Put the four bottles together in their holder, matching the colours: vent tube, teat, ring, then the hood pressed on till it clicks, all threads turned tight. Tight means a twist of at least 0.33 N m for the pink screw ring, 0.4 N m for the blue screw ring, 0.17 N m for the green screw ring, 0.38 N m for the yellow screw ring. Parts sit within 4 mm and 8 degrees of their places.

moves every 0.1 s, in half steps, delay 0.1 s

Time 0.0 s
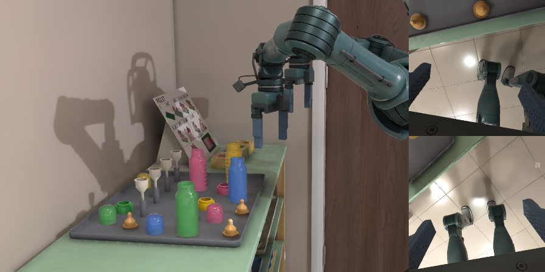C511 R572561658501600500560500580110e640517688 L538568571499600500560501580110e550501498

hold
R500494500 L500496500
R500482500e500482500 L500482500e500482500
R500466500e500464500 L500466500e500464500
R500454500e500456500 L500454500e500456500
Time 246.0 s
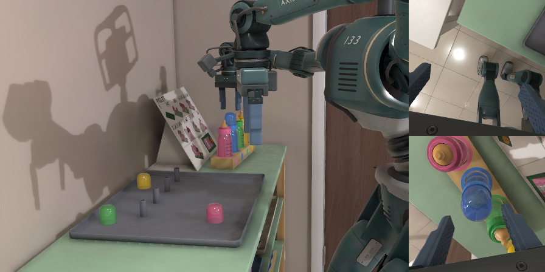C511 R521569735501600500424500565060e581526692 L520549489500600499498501600110e575480439

hold
R500500500
hold
R500500500500500500460
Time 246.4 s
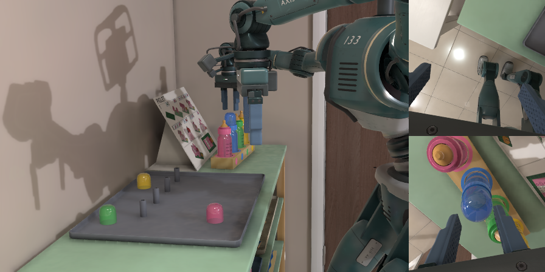C511 R521570735501600500424500565040e581526692 L520549489500600499498501600110e575480439

hold
hold
hold
hold
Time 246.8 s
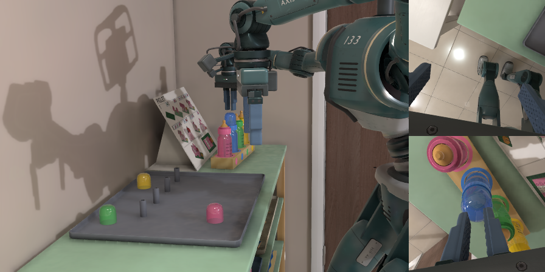C511 R521570735501600500424500565013e581526692 L520549489500600499498501600110e575480439

hold
hold
R500508500
R500516500
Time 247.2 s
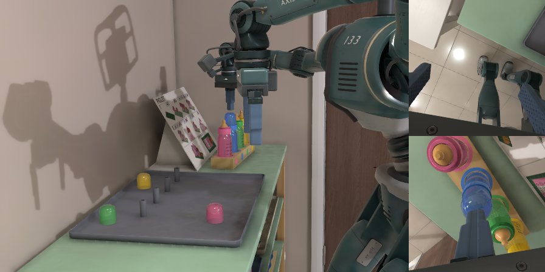C511 R521570735501600500424500565000e581526692 L520549489500600499498501600110e575480439

R500520500
R500520500
R500522500
R498530501
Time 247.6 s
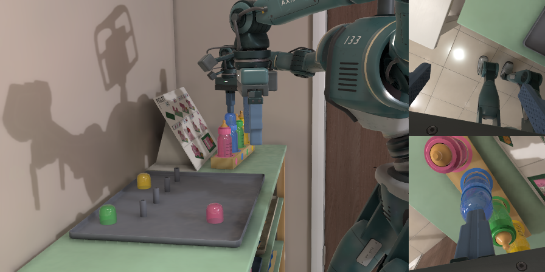C511 R521572735500600500424500565000e582526692 L520549488500600499498501600110e575480439

R498538501
R498544501
R498546501
hold
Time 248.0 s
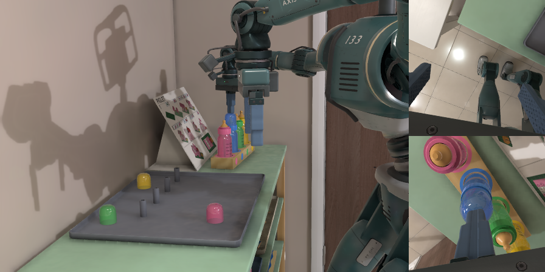C511 R522572735499600501424499565000e582526692 L520549488499600500498500600110e575480439

hold
R496530501
R498514501
R498496501
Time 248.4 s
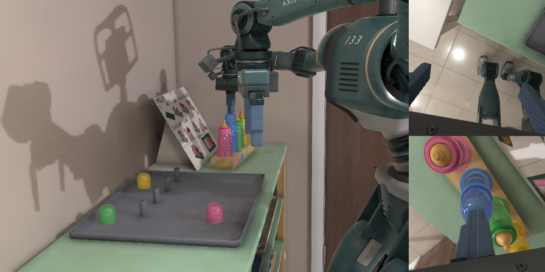C511 R521572735500600501424499565000e582526692 L520549488500600500498500600110e575480439

R497482499499498498540
R491468487500500500540
R481468469501502502540
R462488442501502502540
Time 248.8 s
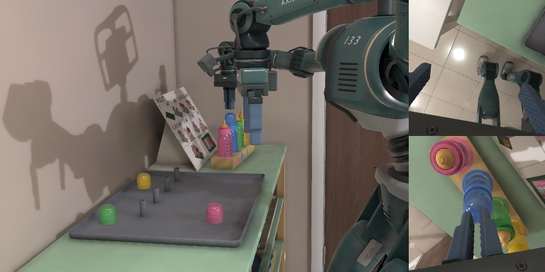C511 R520568733500600500424500565014e581526692 L520548489500600499498501600110e575480439

R448506419500504500540
R440518410498504501533
R439524408498504501500
R443532413500506500500
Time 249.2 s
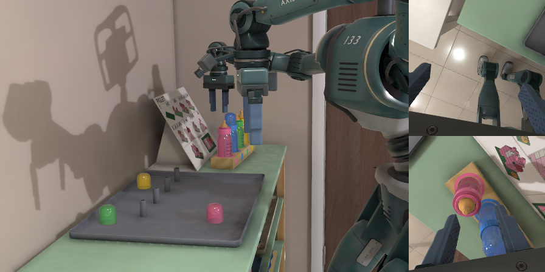C511 R509569715500600500426500567050e579528691 L520549489500600499498501600110e575480439

R445540414
R446546416500504500500
R444550416498504501500
R445550418498504501500
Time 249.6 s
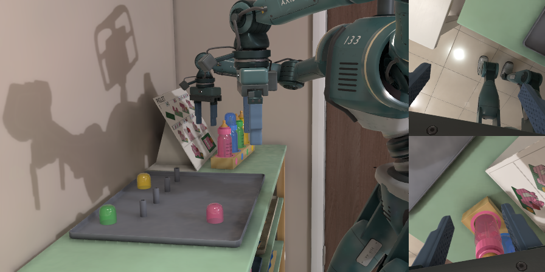C511 R497578696500600501428500570060e571535687 L520549489500600499498501600110e575480439

R446550416500504500500
R447550418500504500500
R447550418500504500500
R447550418500504500500
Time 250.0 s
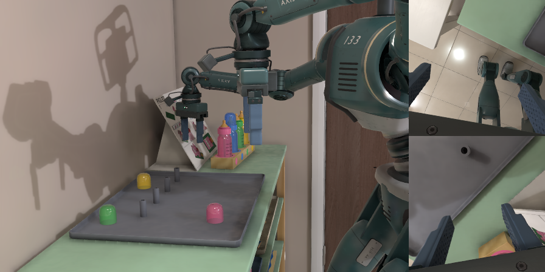C511 R485589678500600500430500572060e561542680 L520549489500600499498501600110e575480439

R447550418500504500500
R449546423500504500500
R454542432500504500500
R465532447
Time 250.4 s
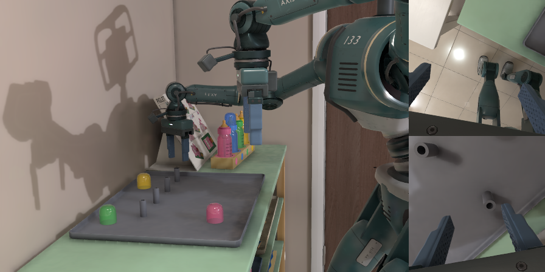C511 R474600660501600500433500574060e550548668 L520549489500600499498501600110e575480439

R477522464
R489510483
hold
hold
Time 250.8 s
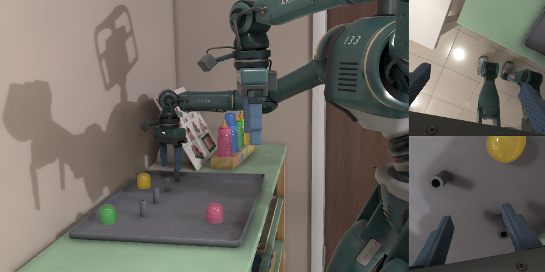C511 R470604654500600500433500574060e544550661 L520549489500600499498501600110e575480439

B500500501
B500500508
B500500520
B500500535
B501500548
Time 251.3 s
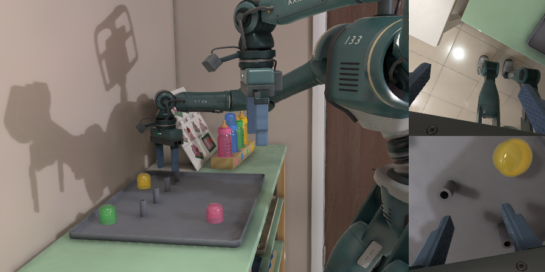C511 R466604648500600500430500572060e542550660 L523549485500600499494501600110e578480438

B501500558
B501500565
B501500571
B501500573
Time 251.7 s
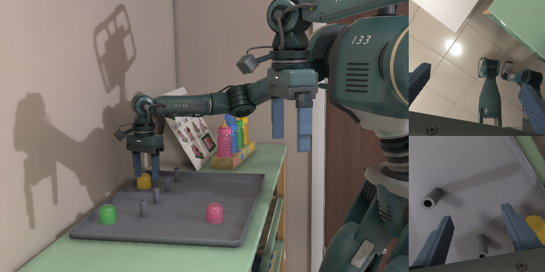C511 R452604620500600500418500558060e525550646 L538549470500600499476501597110e599480434

B500500571
B500500565
B501500558
B501500547
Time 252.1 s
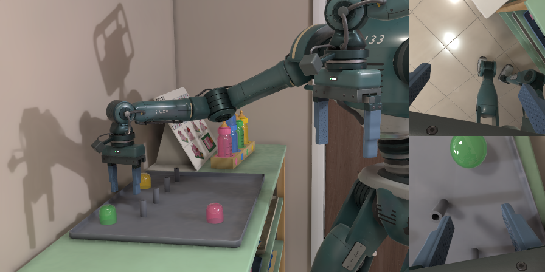C511 R443604585500600500408500540060e508550626 L558549457500600499456500590110e625480434

B500500534
B500500519
hold
hold
